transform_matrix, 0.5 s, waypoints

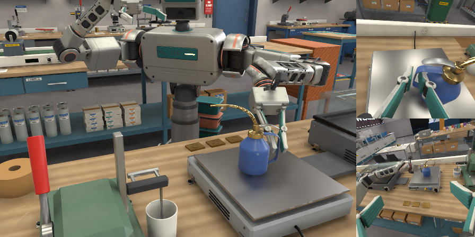R 438 11 436, 40 85 -34, 90 -43 -3, 144. L 731 541 148, 76 33 -56, 40 -91 0, 15. Camera 1493 576 506, -86 -36 -37, -39 92 0
right matrix: 0.172 0.901 0.399 0.438 0.298 -0.433 0.851 0.011 0.939 -0.027 -0.343 0.436; gripper: 0.144
left matrix: 0.511 0.404 0.759 0.731 0.227 -0.915 0.334 0.541 0.829 0.002 -0.560 0.148; gripper: 0.015

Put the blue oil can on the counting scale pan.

right matrix: 0.171 0.901 0.399 0.438 0.298 -0.433 0.851 0.011 0.939 -0.027 -0.343 0.436
left matrix: 0.510 0.403 0.760 0.666 0.219 -0.915 0.338 0.511 0.832 -0.006 -0.555 0.204; gripper: 0.055
